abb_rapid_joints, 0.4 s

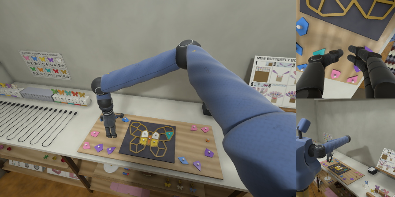R joints 93 16 -111 97 -70 0 2, 731 28 73, 0 0 -100, -98 20 0, 12, tips 0 -18 176, 15 17 178, -15 16 178. Torso joints 784. Head -17 38. Camera 141 -29 792, 75 -23 -62, -29 -96 0
MoveAbsJ [93.0,15.8,-111.3,96.6,-69.7,0.4,2.1], vmax, fine, tool0;
g_MoveTo 12.2;
Set_thumb [0.0,-18.1,176.4];
Set_index [15.2,16.9,178.3];
Set_middle [-15.2,16.3,177.7];
Set_torso [784.3];
Set_head [-17.1,38.3];

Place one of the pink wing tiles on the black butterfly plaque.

MoveAbsJ [94.6,5.9,-113.7,85.6,-67.2,5.6,-22.0], vmax, fine, tool0;
g_MoveTo 12.1;
Set_thumb [0.0,-17.9,176.5];
Set_index [15.2,16.8,178.4];
Set_middle [-15.2,15.6,177.9];
Set_torso [779.3];
